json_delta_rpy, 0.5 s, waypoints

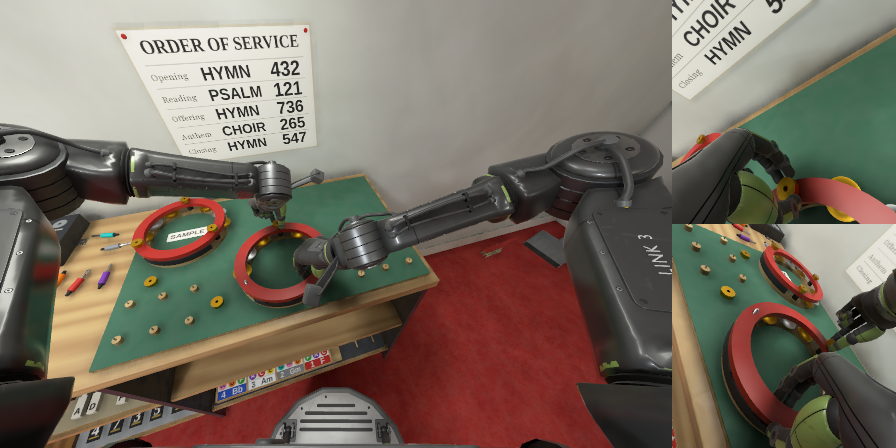R 376 53 57, 4 0 -100, 59 81 2, 21, tips 15 29 123, 23 65 125, 6 64 125, -10 43 56, -22 42 51. L 541 161 73, -1 1 -100, -85 -52 0, 18, tips 17 -32 123, 23 -64 124, 6 -66 125, -10 -40 63, -21 -39 57. Base. Head 0 46. Camera 104 0 516, 70 0 -72, 0 -100 0

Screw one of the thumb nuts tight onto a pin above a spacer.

{"right": {"position": {"x": -0.3, "y": 0.6, "z": 0.0}, "rotation": {"roll": -0.1, "pitch": 0.0, "yaw": 0.1}, "grip": 0.07, "thumb": {"thumb_x": -0.3, "thumb_y": 17.8, "thumb_z": -5.8}, "index": {"index_x": -0.7, "index_y": -8.2, "index_z": -2.2}, "middle": {"middle_x": 0.2, "middle_y": -9.4, "middle_z": -4.3}, "ring": {"ring_x": -0.1, "ring_y": 0.3, "ring_z": -0.2}, "little": {"little_x": 0.6, "little_y": -0.4, "little_z": 0.4}}, "left": {"position": {"x": -0.3, "y": 1.2, "z": -1.3}, "rotation": {"roll": -0.9, "pitch": -0.2, "yaw": -52.2}, "grip": 0.03, "thumb": {"thumb_x": -1.9, "thumb_y": -9.6, "thumb_z": -2.2}, "index": {"index_x": -0.2, "index_y": 4.1, "index_z": -0.6}, "middle": {"middle_x": -0.2, "middle_y": 7.4, "middle_z": -2.2}, "ring": {"ring_x": 0.0, "ring_y": -0.1, "ring_z": -4.4}, "little": {"little_x": -0.1, "little_y": -1.6, "little_z": -4.1}}, "base": {"forward": 0.0, "left": 0.1, "turn_left": 0.0}}
